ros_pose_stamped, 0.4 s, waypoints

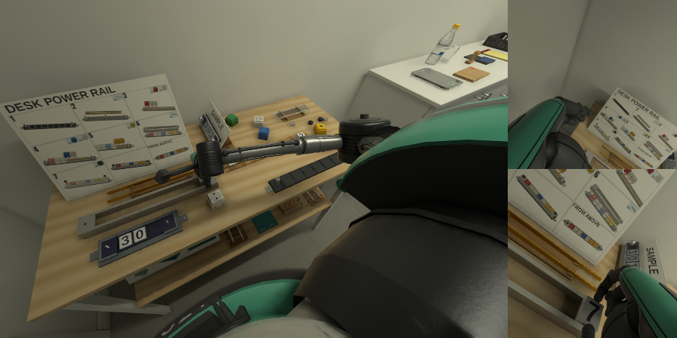R 454 -121 65, 4 -1 -100, 99 -13 4, 19, tips 17 23 107, 17 69 107, 6 45 63, -10 42 56, -22 42 51. L 382 328 486, 34 -75 -57, -79 -55 25, 96, tips 15 12 123, 21 -106 124, 4 -106 125, -13 -107 122, -28 -104 102. Base. Head -34 49. Camera 82 -44 540, 51 -37 -78, -57 -82 2
right_pose: {position: {x: 0.4536, y: -0.1205, z: 0.0646}, orientation: {x: 0.752, y: 0.659, z: 0.012, w: 0.015}}
right_gripper: {position: 0.0193}
right_thumb: {thumb_x: 0.0166, thumb_y: 0.0228, thumb_z: 0.1070}
right_index: {index_x: 0.0171, index_y: 0.0692, index_z: 0.1074}
right_middle: {middle_x: 0.0064, middle_y: 0.0449, middle_z: 0.0628}
right_ring: {ring_x: -0.0100, ring_y: 0.0424, ring_z: 0.0559}
right_little: {little_x: -0.0219, little_y: 0.0416, little_z: 0.0510}
left_pose: {position: {x: 0.3820, y: 0.3282, z: 0.4859}, orientation: {x: 0.811, y: -0.357, z: 0.345, w: 0.309}}
left_gripper: {position: 0.0960}
left_thumb: {thumb_x: 0.0150, thumb_y: 0.0120, thumb_z: 0.1231}
left_index: {index_x: 0.0211, index_y: -0.1056, index_z: 0.1242}
left_middle: {middle_x: 0.0040, middle_y: -0.1062, middle_z: 0.1253}
left_ring: {ring_x: -0.0126, ring_y: -0.1069, ring_z: 0.1215}
left_little: {little_x: -0.0281, little_y: -0.1044, little_z: 0.1022}
base: {forward: 0.0000, left: 0.0000, turn_left: 0.000}
head: {pan: -0.601, tilt: 0.853}

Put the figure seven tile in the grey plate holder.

right_pose: {position: {x: 0.4282, y: -0.0191, z: 0.0587}, orientation: {x: 0.752, y: 0.658, z: 0.019, w: 0.024}}
right_gripper: {position: 0.0044}
right_thumb: {thumb_x: 0.0168, thumb_y: 0.0285, thumb_z: 0.1046}
right_index: {index_x: 0.0176, index_y: 0.0623, index_z: 0.1051}
right_middle: {middle_x: 0.0064, middle_y: 0.0444, middle_z: 0.0631}
right_ring: {ring_x: -0.0101, ring_y: 0.0425, ring_z: 0.0558}
right_little: {little_x: -0.0216, little_y: 0.0419, little_z: 0.0506}
left_pose: {position: {x: 0.3820, y: 0.3284, z: 0.4857}, orientation: {x: 0.811, y: -0.357, z: 0.345, w: 0.309}}
